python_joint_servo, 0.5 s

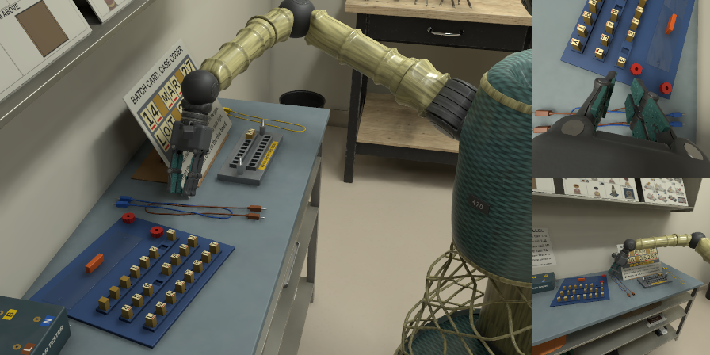R joints 133 67 48 107 108 54 -6, 765 -385 104, 41 32 -85, 61 -79 -1, 26. Torso joints 450. Base. Camera 1294 830 939, -45 -72 -52, -85 53 1
arm.servo_j([2.329, 1.177, 0.842, 1.868, 1.883, 0.938, -0.100])
arm.gripper.move(0.026)
torso.move(0.450)
base.move(0.000, 0.000, 0.000)

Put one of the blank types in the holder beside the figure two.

arm.servo_j([2.206, 0.924, 0.881, 1.686, 1.934, 0.827, -0.023])
